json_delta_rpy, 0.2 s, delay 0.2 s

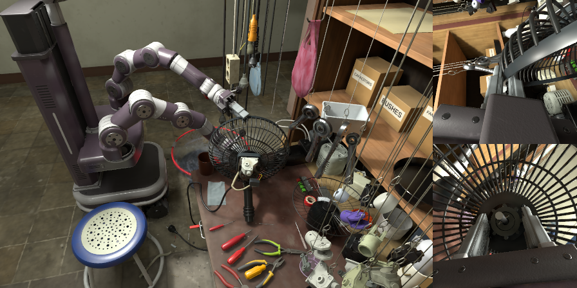R 575 -330 164, 28 -89 35, -54 15 82, 51. L 567 -275 328, 46 -88 -15, 21 27 -94, 11. Camera 280 -1108 915, 16 75 -64, 98 -20 0

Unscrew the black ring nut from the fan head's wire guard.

{"right": {"position": {"x": 0.1, "y": 0.1, "z": 0.2}, "rotation": {"roll": 2.3, "pitch": 8.0, "yaw": 0.5}, "grip": 0.37}, "left": {"grip": 0.08}}
